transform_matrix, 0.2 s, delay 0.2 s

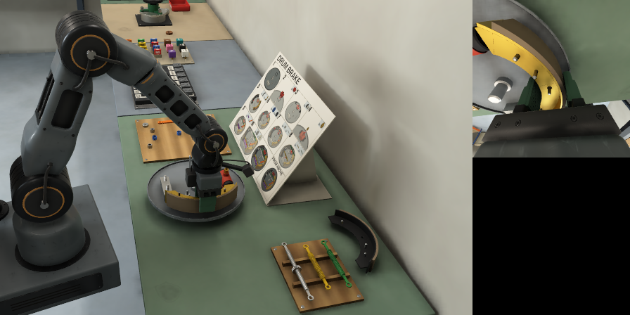R 419 -20 59, -2 -1 -100, -19 -98 1, 40. Base. Camera 35 -845 807, 40 72 -56, 89 -45 7
matrix: 0.981 -0.194 -0.019 0.419 -0.195 -0.981 -0.007 -0.020 -0.018 0.010 -1.000 0.059; gripper: 0.040
base: 0.000 0.000 0.000

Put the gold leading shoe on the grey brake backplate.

matrix: 0.982 -0.186 -0.018 0.420 -0.187 -0.982 -0.007 -0.019 -0.016 0.010 -1.000 0.049; gripper: 0.029
